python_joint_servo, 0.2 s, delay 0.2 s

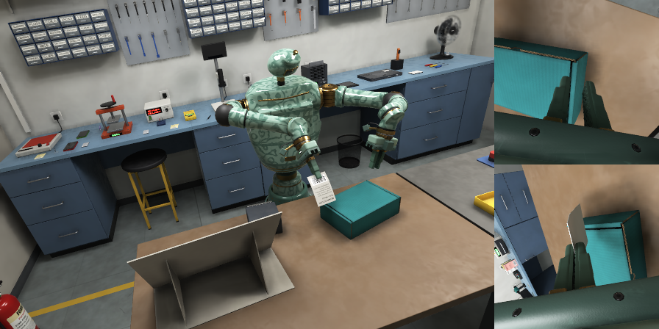R joints 115 15 -108 90 81 -67 1, 631 1 193, 68 18 -71, -68 -19 -71, 0. L joints 92 54 -76 92 127 -100 82, 545 262 142, 11 -30 -95, -22 92 -32, 18. Torso joints 313. Base. Camera 1568 -283 785, -88 3 -47, 11 98 -14
right.servo_j([2.016, 0.257, -1.886, 1.567, 1.420, -1.162, 0.025])
right.gripper.move(0.000)
left.servo_j([1.603, 0.934, -1.329, 1.601, 2.223, -1.743, 1.437])
left.gripper.move(0.018)
torso.move(0.313)
base.move(0.000, 0.000, 0.000)

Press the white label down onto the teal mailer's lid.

right.servo_j([1.932, -0.005, -1.817, 1.209, 1.478, -1.110, -0.186])
left.servo_j([1.576, 0.765, -1.288, 1.267, 2.280, -1.705, 1.336])
left.gripper.move(0.009)
